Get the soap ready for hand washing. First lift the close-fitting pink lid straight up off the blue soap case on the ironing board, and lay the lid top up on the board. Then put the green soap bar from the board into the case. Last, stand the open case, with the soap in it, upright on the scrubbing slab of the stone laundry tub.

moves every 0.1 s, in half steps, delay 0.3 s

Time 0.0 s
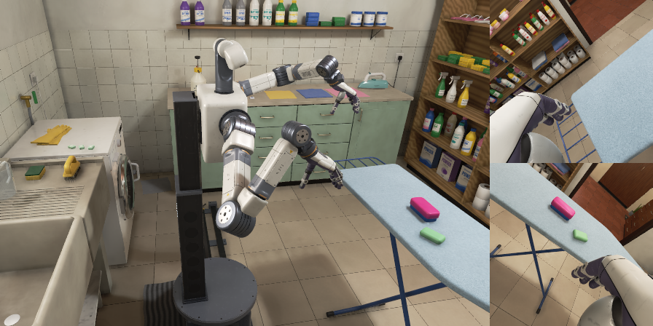C527 R571647507500600500598500521096t515488623i521606624m504606625r487607622l472604602e503661475 L619623628500600500402500479096t515512623i521394624m504394625r487393622l472396602e555600692

hold
B500499505
B500497516
B500495532
B500493548
B499490561
B498489569
B498488572
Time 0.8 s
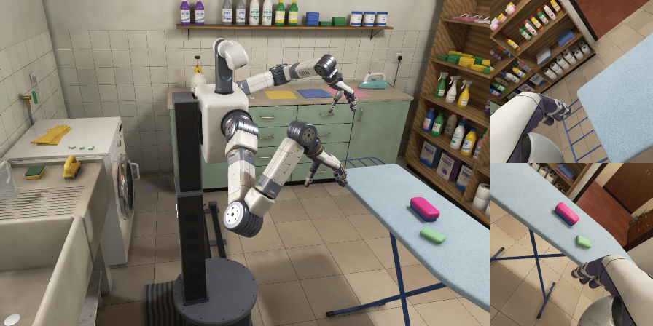C527 R577647512500600500596500527096t515488623i521606624m504606625r487607622l472604602e508661475 L617623635500600500404500473096t515512623i521394624m504394625r487393622l472396602e551600695

B498489571
B498489567
B498491558
B497494545
B498496530
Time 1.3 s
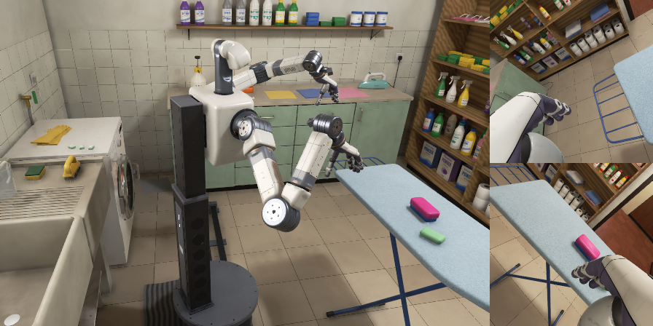C527 R597647534500600500586500550096t515488623i521606624m504606625r487607622l472604602e539661481 L605623664500600500414500450096t515512623i521394624m504394625r487393622l472396602e527600705

B499498514
hold
hold
hold
hold
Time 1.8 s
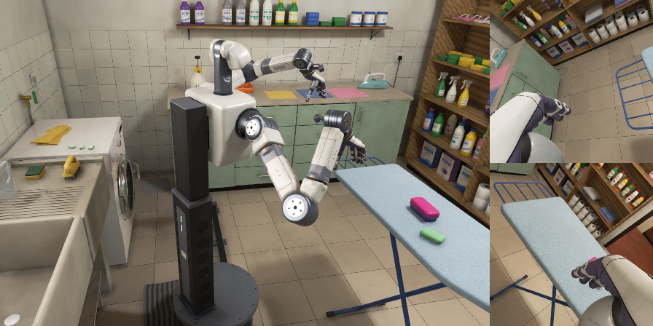C527 R603647547500600500580500560096t515488623i521606624m504606625r487607622l472604602e555661489 L595623677500600500420500440096t515512623i521394624m504394625r487393622l472396602e511600708

hold
Rm500499500
Ri498500500m500488501r500494501l500499500
Ri496500500m500457488r500467498l502482507
Ri495500500m502442464r502438474l505451500
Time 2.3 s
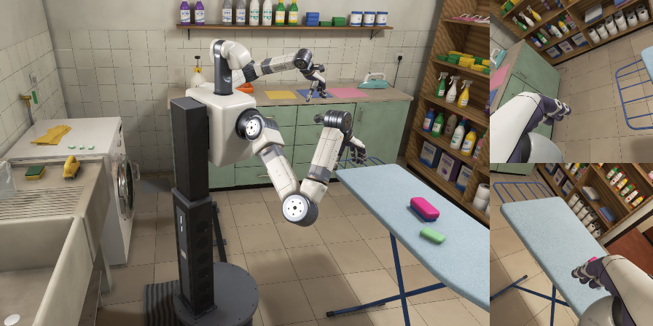C527 R603647547500600500580500560096t515488623i521606624m504606625r487607622l472604602e555661488 L596623677500600500420500440096t515512623i521394624m504394625r487393622l472396602e511600708

Rm502456455r502445453l507438474
Ri498500500m502481466r503470452l505457455
Rm501495485l503484459
Rm500498493l500499480
Rm500500495
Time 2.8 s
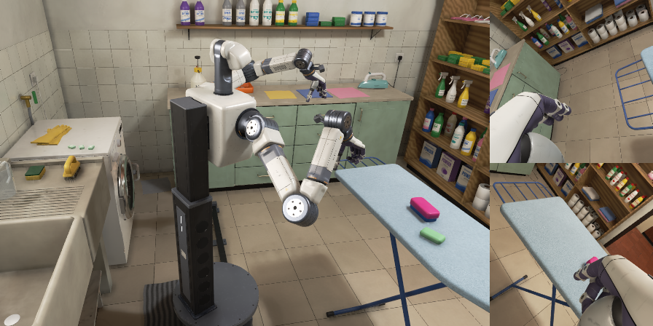C527 R603647547500600500580500560072t515488623i516604624m506546586r490542587l478544591e555661488 L596623676500600500420500440096t515512623i521394624m504394625r487393622l472396602e511600708

R510504501500502500500t500510501i500490501r500501496l500501498
R530510503500504500500t500512501i500489501e495480486
R556520508500508500500t500514501i500486501e499466481
R582528510500510500500t500507501i500492501l501500499e509460482
R600534513500514500500t500504500i500495500l501500500
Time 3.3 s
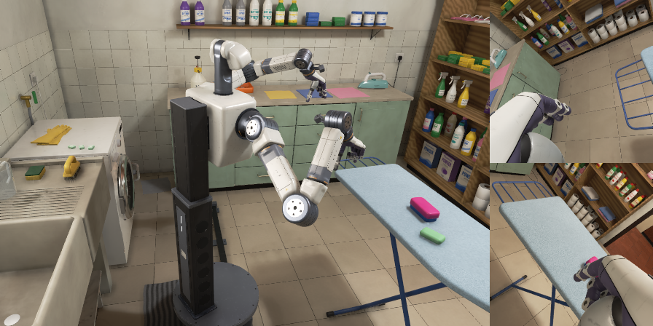C527 R604647547500600500580500560063t515493624i515599625m506544574r490540568l478539560e555661488 L596623676500600500420500440096t515512623i521394624m504394625r487393622l472396602e511600708

R612538514500516500500t500509500i500492500m500500499r500500499l501500499
R618540515500516498500t500501500i499500500m500499500l501500500e546464507
R618538513500516498500t500500499l500499500
R616538513500516498500t500497500l500500501
R616538515500516498500
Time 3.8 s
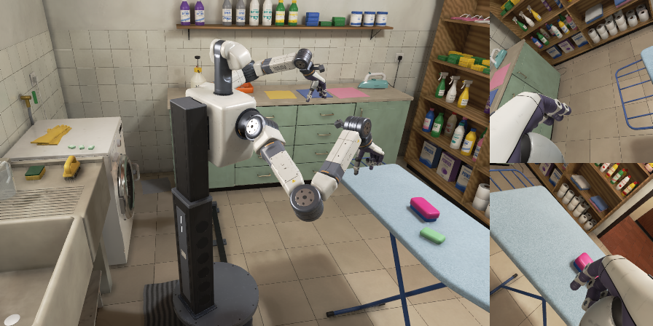C527 R626655549499600500586501551043t515507625i516585626m506544574r490541566l479539559e559652485 L596623676500600500420500440096t515512623i521394624m504394625r487393622l472396602e511600708

R618540515500516498500
R618542515500516498500
R616544513500516498500
R614546512499516496500e570338557
R613548510499518496500e576356585
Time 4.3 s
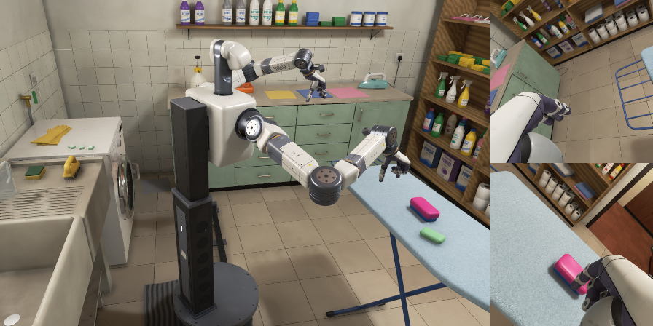C527 R654664553499600500591501540046t515504625i515589626m506543574r490541566l479539560e571637488 L596623676500600500420500440096t515512623i521394624m504394625r487393622l472396602e511600708

R612554514500516498500
R608560515502516499500
R597564516500514498500
R580560512500514498500
R560550509500510498500e543514583
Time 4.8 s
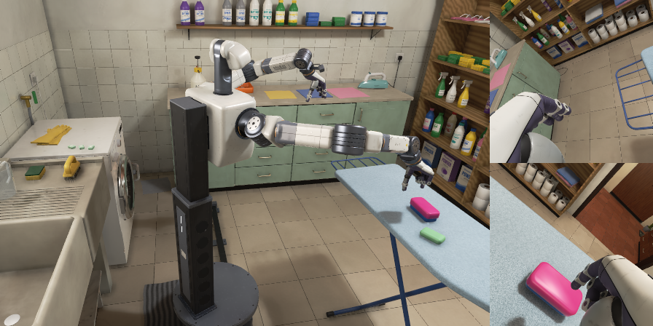C527 R680676555499600500596501528046t515504625i515589626m506543574r490541566l479539560e589605503 L596623676500600500420500440096t515512623i521394624m504394625r487393622l472396602e511600708

R540532506501508496500e529510559
R520514503e514502533
hold
R500500498500500500500
R500500500
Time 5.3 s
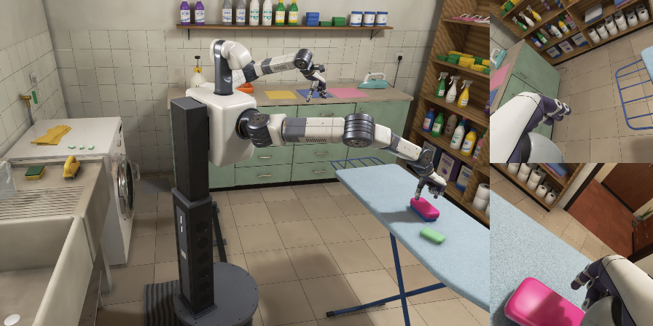C527 R696688558500600500598500520046t515504625i515589626m506543574r490541566l479539560e602605525 L596623677500600500420500440096t515512623i521394624m504394625r487393622l472396602e511600708

hold
R501502502
R501514504e505494520
R500528506e513484547
R500534506e516478566
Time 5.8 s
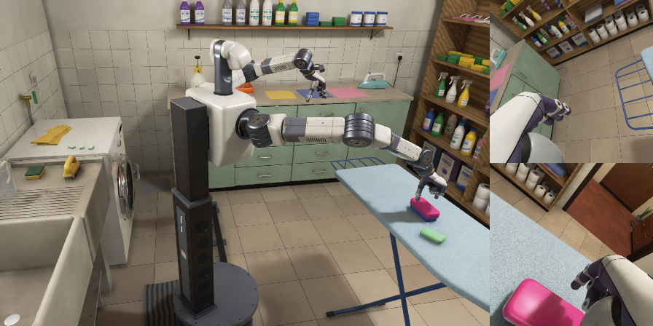C527 R696688558500600500598500520046t515504625i515589626m506543574r490541566l479539560e602606526 L596623676500600500420500440096t515512623i521394624m504394625r487393622l472396602e511600708

R503522503e513484555
hold
hold
hold
hold
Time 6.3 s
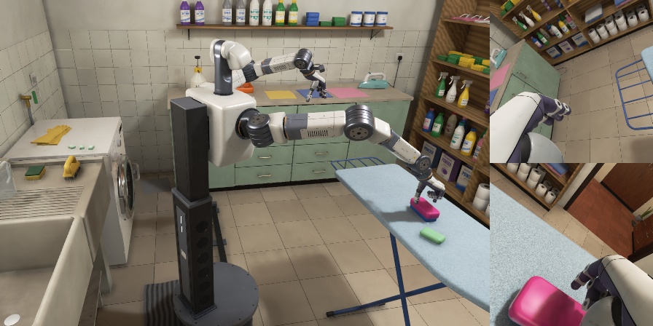C527 R696694559500600500598500520046t515504625i515589626m506543574r490541566l479539560e605603536 L596623677500600500420500440096t515512623i521394624m504394625r487393622l472396602e511600708

hold
hold
L500504500
Re498502500 L500508500e500508500
Re496504499 L500514500e500514500
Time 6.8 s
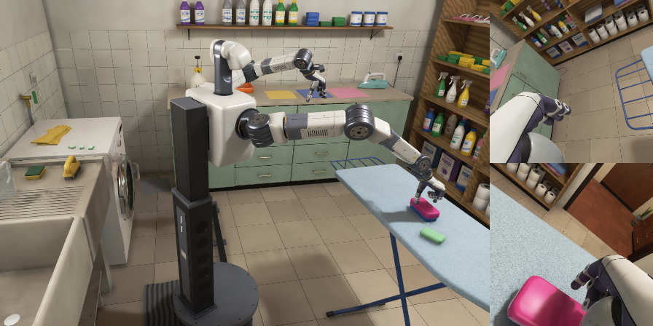C527 R696694558500600500598500520046t515504625i515589626m506543574r490541566l479539560e605602537 L596623676500600500420500440096t515512623i521394624m504394625r487393622l472396602e511600708

Re497506497 L500520500e500522500
Re495506497 L500526500e500526500
R500498500e493510496 L500532500e500532500
Re491514496 L500536500e500536500
Re491514494 L500538500e500540500
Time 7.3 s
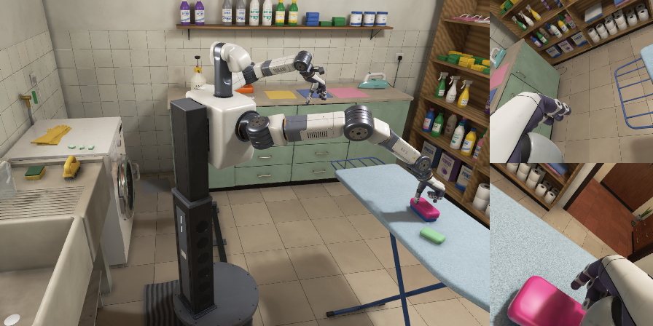C527 R696694559500600500598500520046t515504625i515589626m506543574r490541566l479539560e604603536 L596626676500600500420500440096t515512623i521394624m504394625r487393622l472396602e511603708

Re491516494 L500542500e500540500
Re491518496 L500544500e500544500
Re489520495 L500548500e500546500
Re489520495 L500548500e500548500
Re489522495 L500548500e500546500
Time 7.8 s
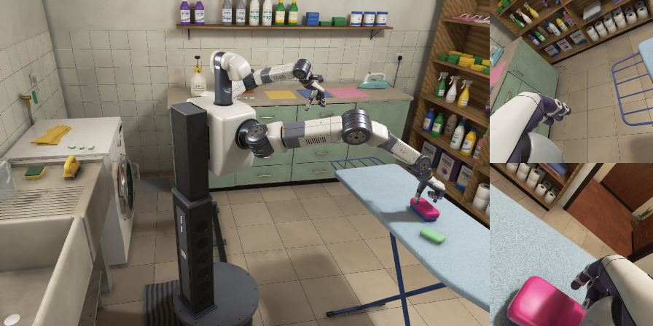C527 R696694558500600500598500519046t515504625i515589626m506543574r490541566l479539560e603606535 L596636676500600500420500440096t515512623i521394624m504394625r487393622l472396602e511612708

Re489524495 L500548500e500548500
Re489526495 L500548500e500548500
Re489526495 L500546500e500548500
Re489526495 L500542500e500544500
R500500500e491526496 L500538500e500542498
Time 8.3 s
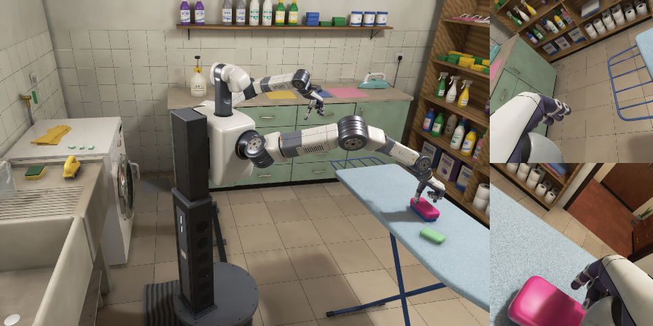C527 R696694559500600500598500520046t515504625i515589626m506543574r490541566l479539560e600612534 L596647676500600500420500440096t515512623i521394624m504394625r487393622l472396602e511623708

Re492524498 L500534500e500536498
R500502500e492520498 L500530500e500532500
Re494516499 L500526500e500526500
Re496512499 L500520500e500520500
L500514500
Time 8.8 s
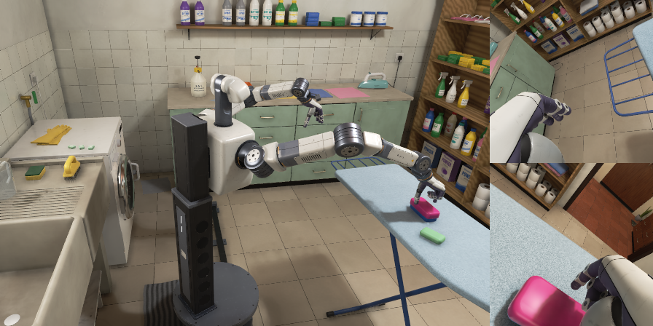C527 R696694558500600500598500519046t515504625i515589626m506543574r490541566l479539560e598618533 L596657676500600500420500440096t515512623i521394624m504394625r487393622l472396602e511634708

L500508500
hold
hold
L500500500
hold
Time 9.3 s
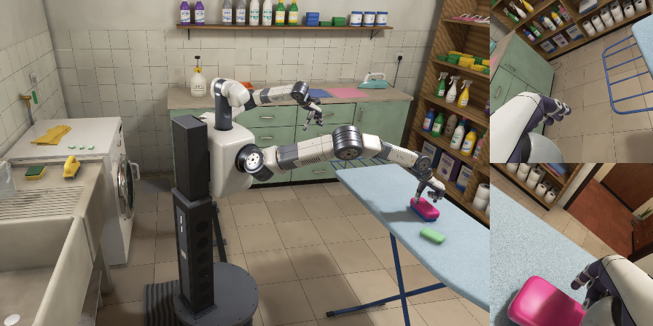C527 R696694558500600500598500520046t515504625i515589626m506543574r490541566l479539560e597620533 L596661676500600500420500440096t515512623i521394624m504394625r487393622l472396602e511638708

hold
R500516500500502498500e501510496
R500532500e504518493
R498540500500502500500e506520493
R500532500500502500500
R498520500
hold
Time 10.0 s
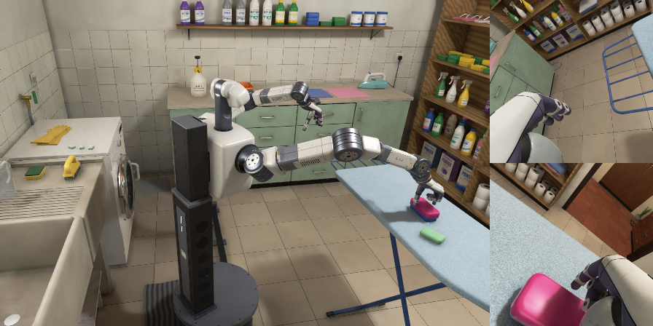C527 R696697559501600500598499519046t515504625i515589626m506543574r490541566l479539560e597622532 L596661677500600500420500440096t515512623i521394624m504394625r487393622l472396602e511638708

R500500500
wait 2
Rt500503500i501497500
hold
Rt500503500i500497500
Rt500503500i500497500
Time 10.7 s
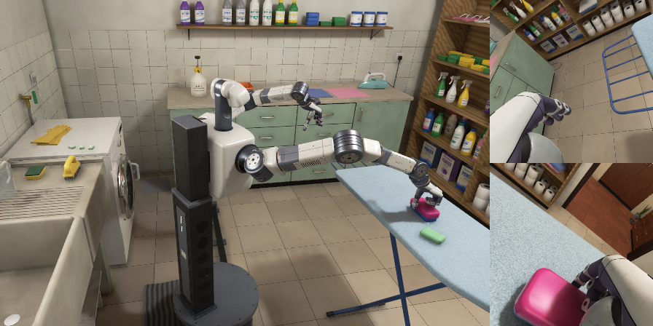C527 R696701558501600500598500518044t515506625i515587626m506543574r490541566l479539560e598624532 L596661676500600500420500440096t515512623i521394624m504394625r487393622l472396602e511638708

Rt500503500i500497500
Rt500503500i500497500
Rt500503500i500496500
hold
Rt500499500i500500499
Rt500504500i500496500m500500499l500500499
Rt500509499i500492499m500500497r500500497l500500497
Rt501512499i501490499l501500497
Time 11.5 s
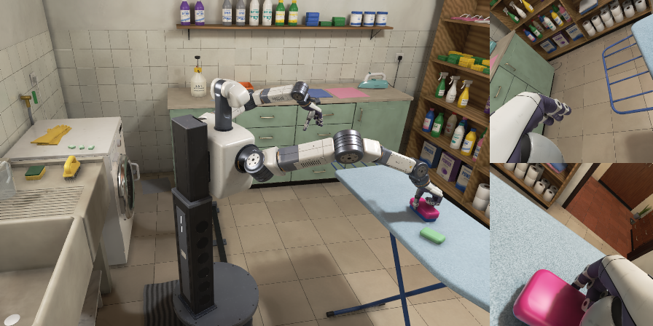C527 R696701558501600500598500518038t515510625i515582626m506543574r490541566l479539560e598624532 L596661676500600500420500440096t515512623i521394624m504394625r487393622l472396602e511638708

R500494500m500500497r500500497
R500484500t500513499i501488499m500500497r500500497l501501497
R500474500m500500497
R500466500t500512499m500500497r500500497l500500498
R500462500m500500497r500501497l500500498
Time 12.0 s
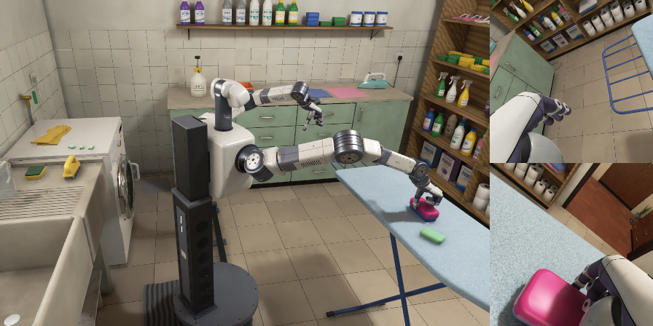C527 R696701558500600500598500518036t515511624i515582625m506543571r490540563l479539557e598624532 L596661676500600500420500440096t515512623i521394624m504394625r487393622l472396602e511638708

R500458500
R500466500t501512499m500500497r500501497l500501498
R500482500
R500494500
Rm500501498r500501499l500501499
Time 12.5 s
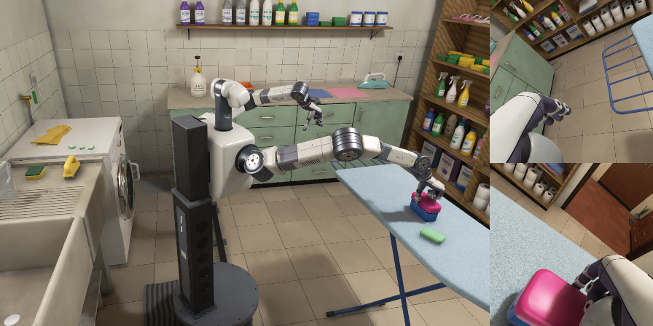C527 R696693558501600500598499518036t515511624i515581625m506543567r490541558l479540554e596621531 L596661676500600500420500440096t515512623i521394624m504394625r487393622l472396602e511638708

hold
R496500499
R482496498
R463494493
R437492488e457448473
R418494483e445436472
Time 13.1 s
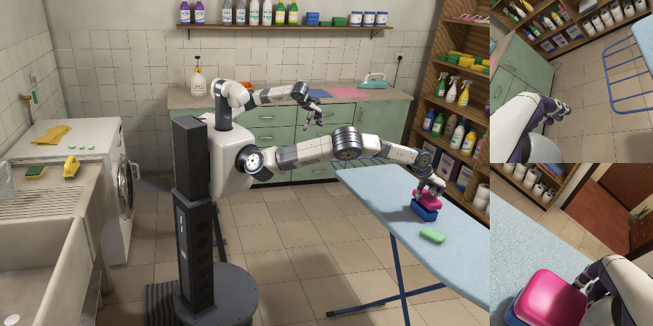C527 R696690558501600500598500518036t515511624i515582625m506544563r490542556l478542551e596620531 L596661676500600500420500440096t515512623i521394624m504394625r487393622l472396602e511638708

R406502480e440434475
R404514480e443444473
R421542484e463468482
R445566490e489486503
R472574495e514502520
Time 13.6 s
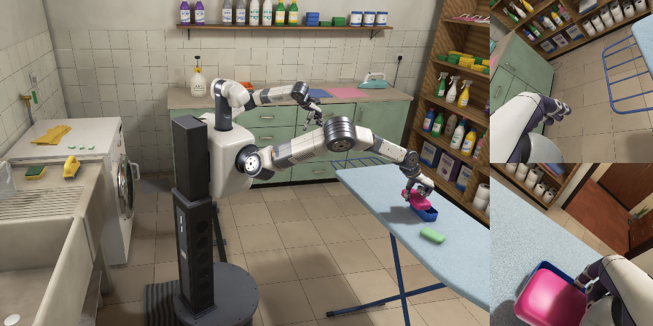C527 R681689556501600500598499518036t515511624i515582625m506544563r490542556l478542551e586608525 L596661676500600500420500440096t515512623i521394624m504394625r487393622l472396602e511638708

R490564499500500502500e522508526
R498546501e521510522
R498532500e515510516
R500516500e508506510
hold
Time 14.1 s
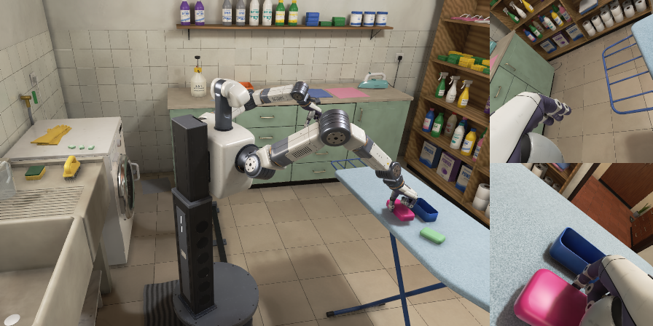C527 R669702553501600500598499518036t515511624i515582625m506544563r490542556l478542551e583604526 L596661676500600500420500440096t515512623i521394624m504394625r487393622l472396602e511638708

hold
R500500500
hold
Rt500506500i500494500
R500498500t500499500i500499500
R500496500t500498500i500502500
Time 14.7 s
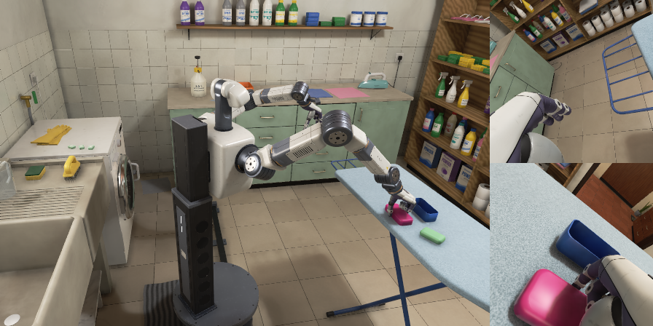C527 R669706553500600500598500518036t515511624i515582625m506544563r490542556l478542551e585605529 L596661676500600500420500440096t515512623i521394624m504394625r487393622l472396602e511638708

Rt500496500i500504500
R500486500t500490500i500511500m500499503r500499502l500500501
R500468500t500486500i500515500m500500506r500497503l501498503
R500444498500512500500t500489500i500511500m500500506r500499506l501497504
R501426494500530500500m500500506r500499504l501498505e471458524
R511426480500548500500t500499500m500500505r500500503e477460535
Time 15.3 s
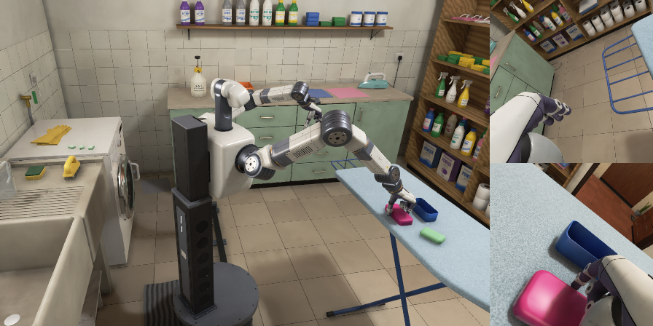C527 R669705553500600500598500518048t515504625i515590625m506544565r490542557l478542552e585605528 L596661676500600500420500440096t515512623i521394624m504394625r487393622l472396602e511638708

R529442458500558500500m500500504r500500502l500500503e492482523
R545466435500562500500r500500502e511508507
R555486421502562500500r500500502l500500502e525528490
R556500417500562500500m500500501r500500502e535546482
R554506419500562500500r500500502e542558480
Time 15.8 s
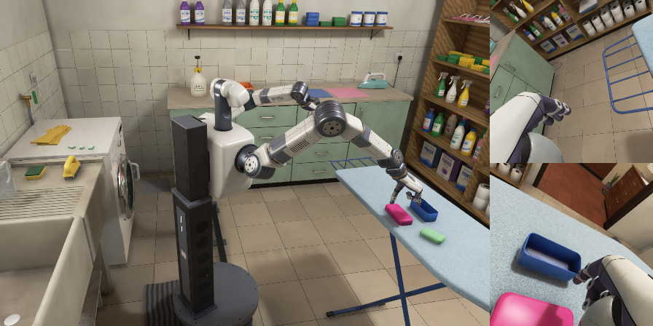C527 R672690548500600500599500486060t515495625i515598625m506544573r490540563l478539558e580598531 L595661677500600500420500440096t515512623i521394624m504394625r487393622l472396602e511638708

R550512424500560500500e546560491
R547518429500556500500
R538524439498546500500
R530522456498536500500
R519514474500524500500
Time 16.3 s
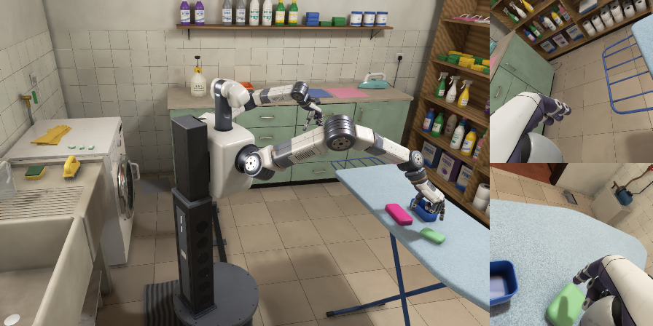C527 R685690529500600501579501439060t515495625i515598625m506544574r490540566l478539560e588609528 L596661676500600500420500440096t515512623i521394624m504394625r487393622l472396602e511638708

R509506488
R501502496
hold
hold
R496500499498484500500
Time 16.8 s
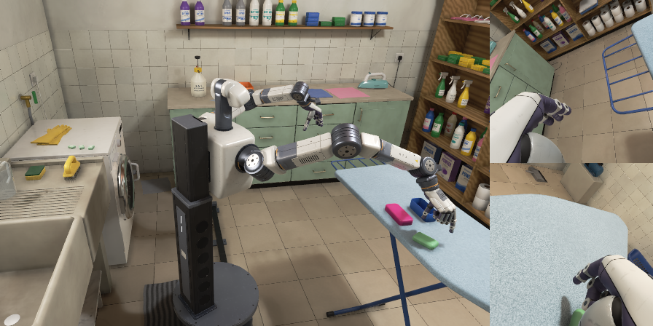C527 R690694521500600501563501422060t515495625i515598625m506544574r490540566l478539560e595618532 L596661676500600500420500440096t515512623i521394624m504394625r487393622l472396602e511638708

R488500497498468500500
R481502495500452500500
R476502496500442500500
R476504496500434500500e457502419
R476502496500434500500e455514416
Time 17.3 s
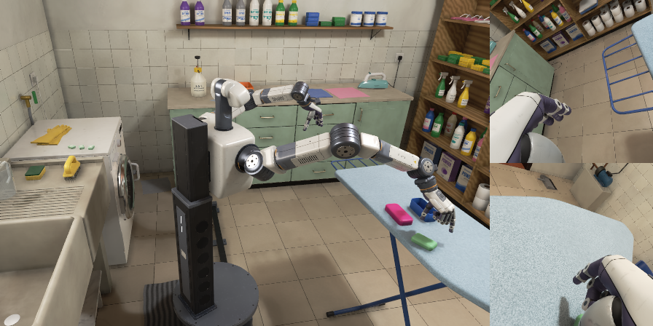C527 R689694520500600500573500431060t515495625i515598625m506544574r490540566l478539560e594617529 L596661677500600500420500440096t515512623i521394624m504394625r487393622l472396602e511638708

R476502496500434500500e457532411
R475502494500434500500e459548409
R475504494500434500500
R475504494500434502500
R476504496500434502500
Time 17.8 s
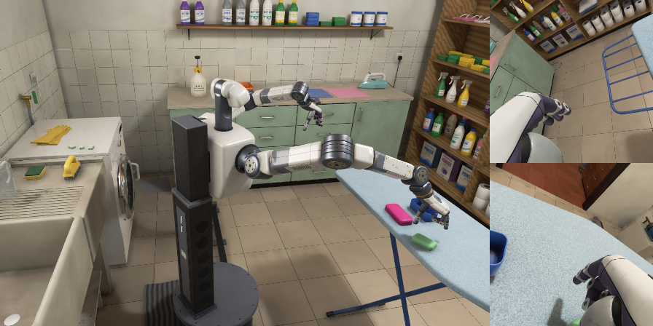C527 R683694520500600500598500478060t515495625i515598625m506544574r490540566l478539560e583618510 L596661677500600500420500440096t515512623i521394624m504394625r487393622l472396602e511638708

R476502496500434500500
R476504498500434500500
R478502499500438500500
R482502498498448500500
R486500497498462500500
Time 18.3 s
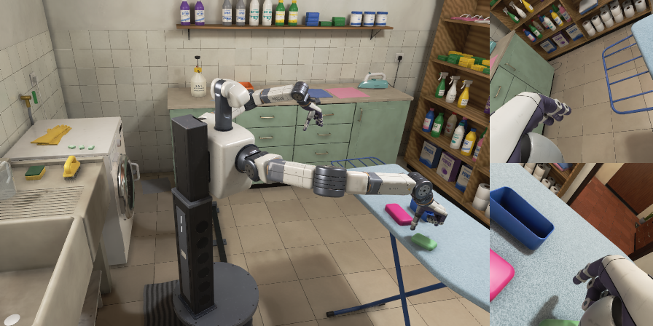C527 R677695518500600500595500532060t515495625i515598625m506544574r490540566l478539560e576635492 L596661676500600500420500440096t515512623i521394624m504394625r487393622l472396602e511638708

R492500498500478500500
hold
hold
hold
hold
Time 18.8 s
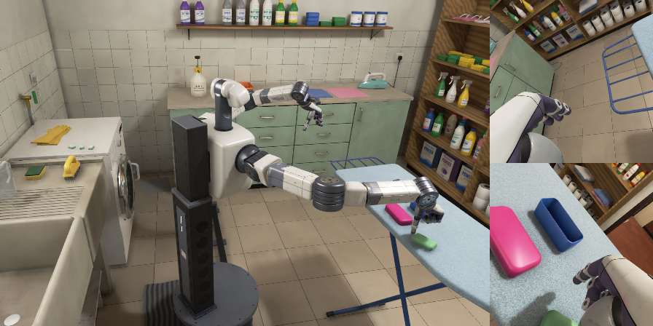C527 R674695518500600500579500562060t515495625i515598625m506544574r490540566l478539560e576645490 L596661676500600500420500440096t515512623i521394624m504394625r487393622l472396602e511638708

R502500499498516500500e494472500
R503500497496532501500
R505498495494550500500
R506500493492560500500
R508500492492566500500
R508500494491568502500e512408552
